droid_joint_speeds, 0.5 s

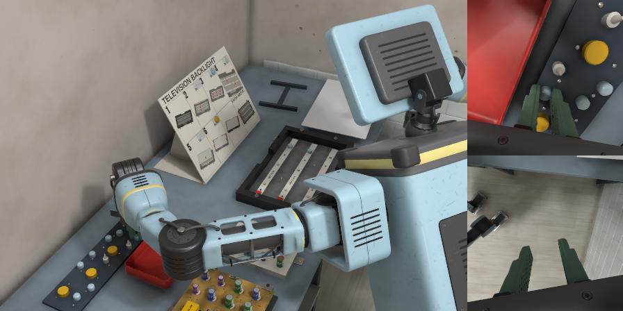R joints 113 55 -59 122 -85 112 8, 439 -261 143, 1 0 -100, 85 -52 1, 36. L joints 98 84 -66 84 87 -88 -39, 455 613 24, 1 1 -100, 62 78 1, 16. Torso joints 285. Base. Camera -577 804 1025, 74 -34 -59, -42 -91 1

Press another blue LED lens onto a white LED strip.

[0.00, 0.00, 0.00, 0.00, 0.00, 0.00, 0.00, 0.67, 0.11, 0.00, 0.11, 0.09, -0.01, -0.22, 0.08, 1.00, 0.000, 0.000, 0.000, 0.000]
